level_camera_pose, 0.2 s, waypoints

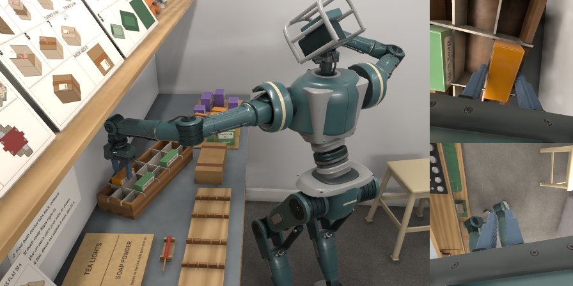R 491 693 1824, 1 100 1, 99 -1 15, 15. L -368 854 1284, 0 100 0, -90 0 43, 46. Base. Camera 943, -1 49 87, 100 3 0
R623673706501600501599499515015 L408714571500600500410500543046 B500500500

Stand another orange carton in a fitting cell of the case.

L408709574500600500409500542046
